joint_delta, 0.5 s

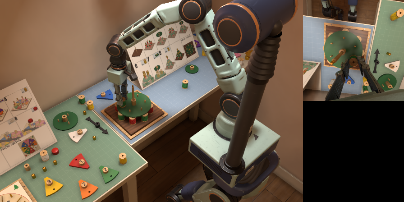R joints -8 32 21 102 -14 49 12, 478 198 112, -1 -1 -100, -40 92 0, 29. Torso joints 333. Base. Camera -401 780 1125, 54 -46 -70, -65 -76 0

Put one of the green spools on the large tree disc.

R504505501500503496496517 B500500500
